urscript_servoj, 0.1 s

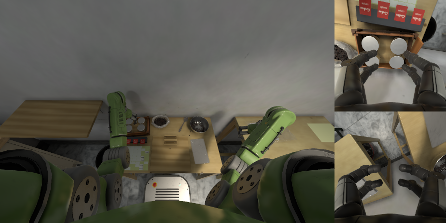R joints 46 -10 56 68 117 151 7, 367 -493 189, 0 0 -100, 43 90 0, 34, tips 18 -25 131, 18 25 131, -18 25 130, -18 -25 130. L joints 11 4 32 73 126 141 32, 514 278 138, 0 0 -100, -13 99 0, 57, tips 18 37 146, 18 -37 146, -18 -37 146, -18 37 146. Torso joints 769. Base. Head 0 55. Camera 105 -1 855, 57 0 -82, 0 -100 0
servoj([0.8058, -0.1723, 0.9805, 1.1835, 2.0492, 2.6417, 0.1145]) # right
rq_move(186) # right
set_thumb([0.018, -0.025, 0.131]) # right
set_index([0.018, 0.025, 0.131]) # right
set_middle([-0.018, 0.025, 0.130]) # right
set_ring([-0.018, -0.025, 0.130]) # right
servoj([0.1863, 0.0688, 0.5636, 1.2775, 2.1940, 2.4572, 0.5601]) # left
rq_move(139) # left
set_thumb([0.018, 0.037, 0.146]) # left
set_index([0.018, -0.037, 0.146]) # left
set_middle([-0.018, -0.037, 0.146]) # left
set_ring([-0.018, 0.037, 0.146]) # left
set_torso([0.769])
set_base([0.000, 0.000, 0.0000])
set_head([-0.0024, 0.9591])

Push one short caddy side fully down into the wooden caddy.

servoj([0.8060, -0.1731, 0.9809, 1.1843, 2.0489, 2.6415, 0.1143]) # right
set_ring([-0.018, -0.026, 0.131]) # right
servoj([0.2747, 0.1124, 0.5667, 1.2265, 2.1941, 2.4496, 0.4761]) # left
rq_move(137) # left
set_ring([-0.018, 0.038, 0.146]) # left
set_base([0.000, 0.000, 0.0001])
